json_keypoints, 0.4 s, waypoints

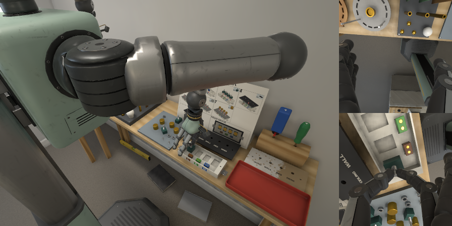R 398 -194 51, -8 2 -100, -96 26 9, 1, tips 0 -11 145, 23 82 144, 0 8 146, -23 78 145. L 389 387 349, 0 0 -100, 0 -100 0, 126, tips 0 76 145, 23 -74 147, 0 -74 147, -23 -74 147. Base. Camera -64 -496 654, 58 54 -61, 64 -77 -6
{"right": {"points": [408.2, -195.7, 170.5, 408.1, -196.3, 50.0, 388.0, -190.9, 51.8], "thumb": [0.0, -10.8, 144.7], "index": [23.0, 82.2, 143.7], "middle": [0.0, 7.8, 146.3], "ring": [-23.0, 77.9, 145.3]}, "left": {"points": [389.2, 387.5, 469.5, 389.0, 314.3, 349.6, 389.0, 460.4, 349.4], "thumb": [0.0, 75.7, 144.9], "index": [23.0, -74.1, 146.5], "middle": [0.0, -74.1, 146.5], "ring": [-23.0, -74.1, 146.5]}, "base": [0.0, 0.0, 0.000]}

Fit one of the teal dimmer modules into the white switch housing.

{"right": {"points": [408.0, -195.7, 166.5, 407.7, -196.2, 46.1, 388.5, -191.0, 47.7], "thumb": [0.0, -6.7, 142.6], "index": [23.0, 81.8, 143.9], "middle": [0.0, 1.8, 143.3], "ring": [-23.0, 77.8, 145.4]}, "left": {"points": [388.5, 387.6, 469.4, 388.4, 314.4, 349.5, 388.5, 460.5, 349.4]}, "base": [0.1, 0.3, 0.000]}
